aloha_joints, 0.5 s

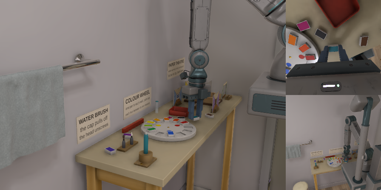R joints -14 44 0 136 -11 0 53, 381 77 28, 1 0 -100, -47 -88 0, 30. Torso joints 491. Base. Camera 32 1188 402, 45 -86 -25, -88 -47 1
[-0.239, 0.767, -0.003, 2.376, -0.195, -0.008, 0.921, 0.27, 0.491, 0.000, 0.000, 0.000]

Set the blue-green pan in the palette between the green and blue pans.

[-0.383, 0.686, 0.048, 2.275, -0.177, 0.177, 0.923, 0.24, 0.491, 0.000, 0.000, 0.000]
